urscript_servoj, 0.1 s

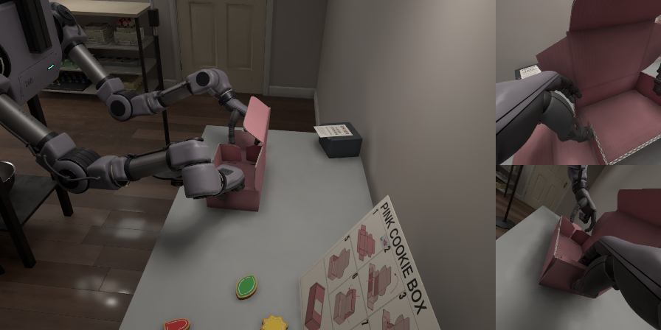R joints 45 11 66 61 -91 -65, 654 -204 848, 10 29 -95, 31 90 31, 6, tips 13 32 125, 21 51 123, 5 55 124, -12 43 57, -28 41 50. L joints 38 -17 78 12 -72 9, 686 28 885, 4 -51 -86, -99 10 -11, 62, tips 15 -8 125, 24 -85 126, 5 -84 126, -11 -40 66, -27 -38 60. Torso joints 438. Base. Camera 759 -1032 1506, -5 83 -56, 100 7 2
servoj([0.7820, 0.1961, 1.1500, 1.0652, -1.5921, -1.1296]) # right
rq_move(239) # right
set_thumb([0.013, 0.032, 0.125]) # right
set_index([0.021, 0.051, 0.123]) # right
set_middle([0.005, 0.055, 0.124]) # right
set_ring([-0.012, 0.043, 0.057]) # right
set_little([-0.028, 0.041, 0.050]) # right
servoj([0.6698, -0.2958, 1.3674, 0.2024, -1.2652, 0.1605]) # left
rq_move(92) # left
set_thumb([0.015, -0.008, 0.125]) # left
set_index([0.024, -0.085, 0.126]) # left
set_middle([0.005, -0.084, 0.126]) # left
set_ring([-0.011, -0.040, 0.066]) # left
set_little([-0.027, -0.038, 0.060]) # left
set_torso([0.438])
set_base([0.000, 0.000, 0.0000])

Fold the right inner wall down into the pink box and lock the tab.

servoj([0.7411, 0.2030, 1.1644, 1.0736, -1.5891, -1.1215]) # right
rq_move(254) # right
set_thumb([0.017, 0.059, 0.115]) # right
set_index([0.021, 0.045, 0.121]) # right
set_middle([0.005, 0.048, 0.120]) # right
set_ring([-0.012, 0.043, 0.056]) # right
servoj([0.6559, -0.2948, 1.3458, 0.1977, -1.2951, 0.1758]) # left
rq_move(88) # left
set_thumb([0.015, -0.007, 0.124]) # left
set_index([0.024, -0.086, 0.126]) # left
set_middle([0.005, -0.086, 0.129]) # left
set_torso([0.436])
